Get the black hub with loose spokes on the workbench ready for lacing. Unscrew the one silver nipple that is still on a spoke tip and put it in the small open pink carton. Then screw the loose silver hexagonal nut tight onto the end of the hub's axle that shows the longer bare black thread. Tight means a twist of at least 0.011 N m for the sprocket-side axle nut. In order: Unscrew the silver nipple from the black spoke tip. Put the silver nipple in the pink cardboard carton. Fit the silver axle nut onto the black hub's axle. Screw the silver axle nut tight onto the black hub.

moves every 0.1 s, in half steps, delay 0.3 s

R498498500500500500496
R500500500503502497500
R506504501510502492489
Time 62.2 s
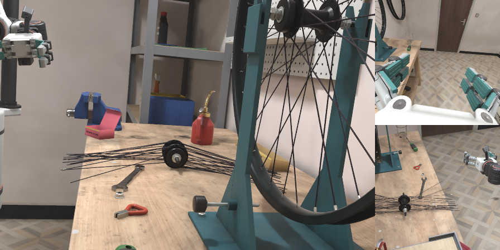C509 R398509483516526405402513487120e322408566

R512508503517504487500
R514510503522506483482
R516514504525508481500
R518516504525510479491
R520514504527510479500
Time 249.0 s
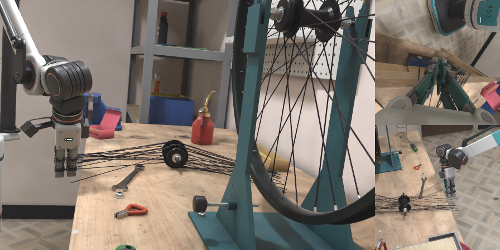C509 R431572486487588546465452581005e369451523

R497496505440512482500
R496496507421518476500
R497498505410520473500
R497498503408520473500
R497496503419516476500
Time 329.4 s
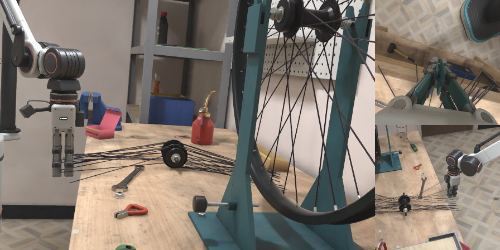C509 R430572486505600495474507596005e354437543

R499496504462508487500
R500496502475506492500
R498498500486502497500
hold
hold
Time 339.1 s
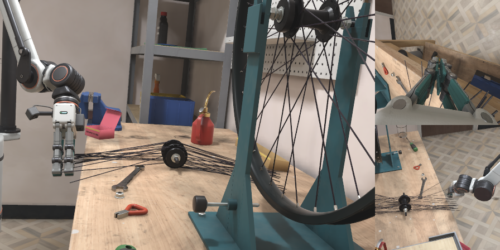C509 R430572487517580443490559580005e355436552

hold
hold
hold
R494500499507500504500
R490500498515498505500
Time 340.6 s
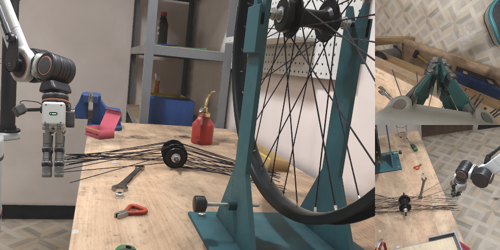C509 R424573485511595471480531593005e349435549

R479490495525494508500
R478478497525496508500
R479446503516498504500
R483416513506500501500
R489410532503510497500
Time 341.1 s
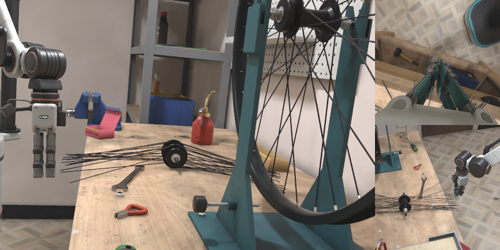C509 R419572483505600496473506596005e349436544

R502420548502522492500
R509438559502528490500
R516452567502532490500
R519456570505536489500
R517458571505536487500
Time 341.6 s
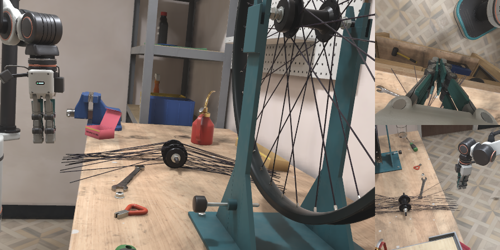C509 R417553489506600501480500598005e336431555

R516462575505534487500
R516468584507534489500
R514480593505532489500
R512490601503530488500
R511496605505530489500
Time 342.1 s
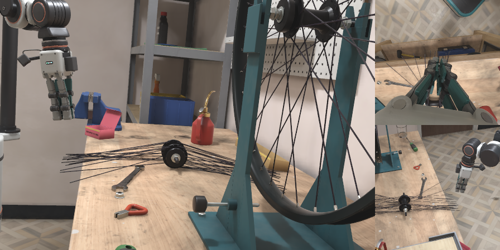C509 R422541509517599501512497599005e320430567

R511496605507530489500
R511496605506530491500
R511496605504530491500
R514496604505528489500
R512498603507526487500
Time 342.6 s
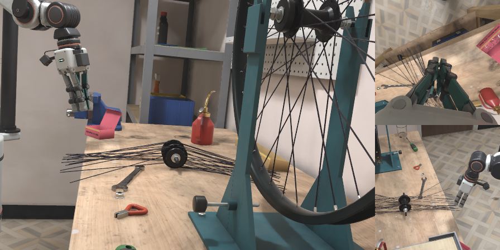C509 R426538540526596497544491589005e305432571

R512504601507522489500
R510512599506518493500
R510520584505510497500
R507524569
R505522552
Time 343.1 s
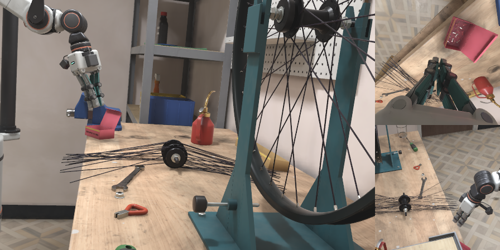C509 R430539568534594493564483575005e299433564

R502516537
R498506518
hold
R498498500
R498498500
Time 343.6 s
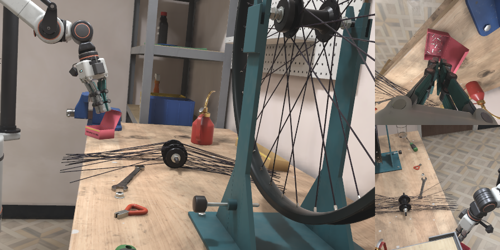C509 R432545584534594493565482573005e309431562

R498500500
R496516501500500498500
R494534501
R494540501
R494540501
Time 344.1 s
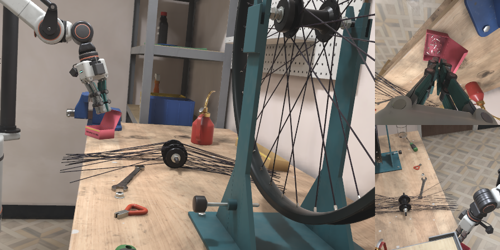C509 R432546584534594493565481573005e310431562

R496540501
R496536499
R498532500
R496526499500500500510
R498512500500500500509
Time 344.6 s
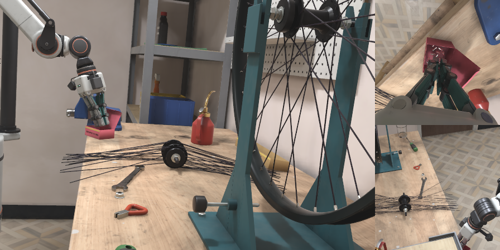C509 R431558584535593493565481573005e318430564

hold
hold
hold
hold
R496474499
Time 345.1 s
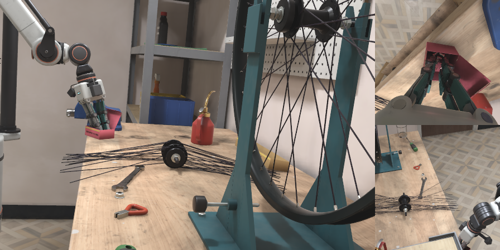C509 R431563584535593493565481573015e325430566

R494446499
R491424494
R493410486500500500507
R495408468498498500500
R497414450496496501508
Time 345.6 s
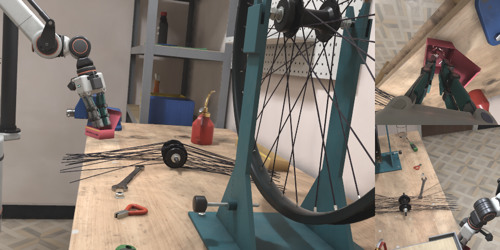C509 R431555584535594493565481573015e318430564

R494438427490490506500
R490464410486482509500
R485486404483478513500
R482498406480476516500
R482504408480474518500
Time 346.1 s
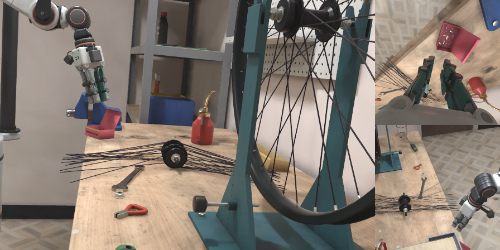C509 R430535573532594492562485577023e300433562

R482504408480474518500
R482504406480474518500
R482504408481474518500
R482502408481474520500
R480502407483474521500
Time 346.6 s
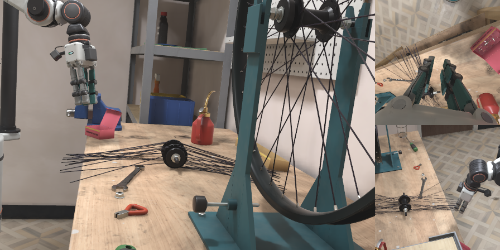C509 R426534548521596482543507590023e301432567

R482502406485476521500
R482504406485476523500
R482504408485474523500
R482502408485474523500
R482502408486474524500
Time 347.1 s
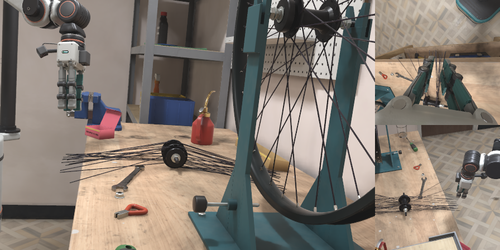C509 R422536520507595471513528595023e310431569

R485502411486474524500
R496502419485474521500
R507500426485474521500
R519496435483472519500
R529496443484470517500
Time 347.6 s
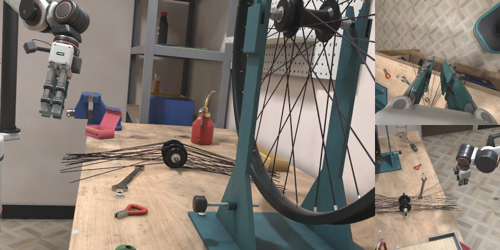C509 R418537495496591460482539590023e322430566

R533496446484470517500
R533494446484472517500
R535494446484472517500
R534494448484472517500
R532494448483474519500
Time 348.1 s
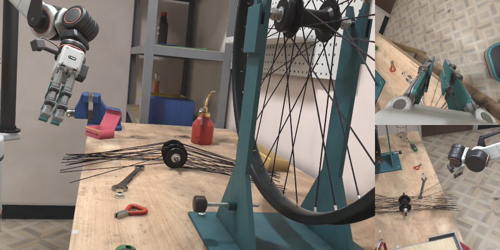C509 R426537478493584446452545575023e334431560

R532496448483476519500
R534496448483476521500
R534494448483476521500
R534496450485474521500
R534500457485474521500
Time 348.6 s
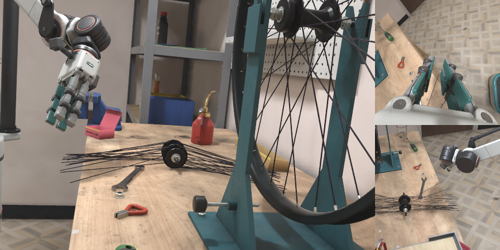C509 R436537463494573432427543553023e346433554

R540506468485474519500
R544512479486472517500
R544516485486472517500
R545516490486472517500
R547518490488472518500
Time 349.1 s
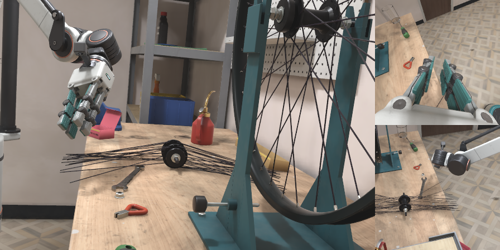C509 R447538451498562421409532527023e357438548

R545518490486472517500
R543518491486474517500
R543518493486476517500
R539514492486480515500
R530512493487484513500
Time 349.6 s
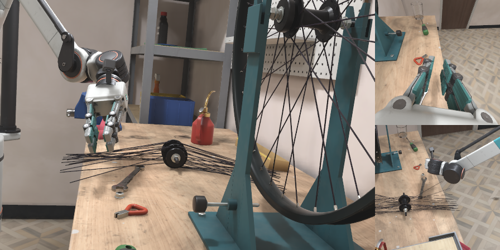C509 R459543448509552415402518501023e368443543

R522508495490486510500
R515506495492490508500
R507502497
hold
hold
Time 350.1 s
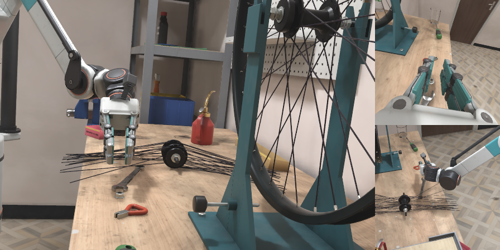C509 R469547446518543412402503481023e376448540

hold
hold
R500514492
R501532486
R502540482500498500500
R502540484
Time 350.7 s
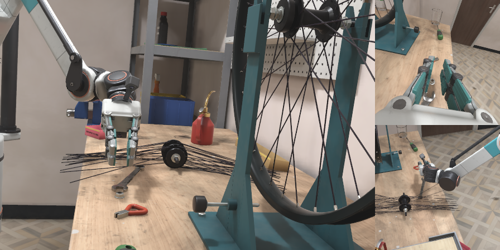C509 R471548446519542411402500480023e377449540

R501534486
R500524490502500500500
R499512496
hold
R498496500
